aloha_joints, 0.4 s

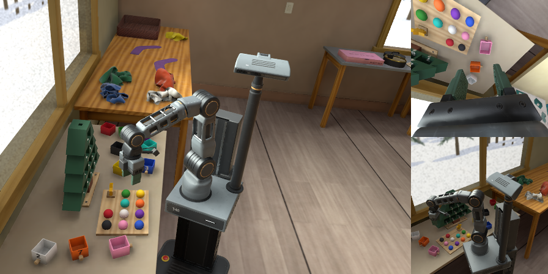R joints 33 -3 111 0 72 -5, 357 -191 360, 1 0 -100, 47 88 1, 53. Torso joints 566. Base. Camera 1379 351 1261, -83 -22 -51, -32 94 13
[0.575, -0.047, 1.936, 0.007, 1.250, -0.088, 0.56, 0.566, 0.000, 0.000, 0.000]

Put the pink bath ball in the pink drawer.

[0.737, 0.034, 2.089, 0.001, 1.020, 0.063, 0.56, 0.566, 0.000, 0.000, 0.000]
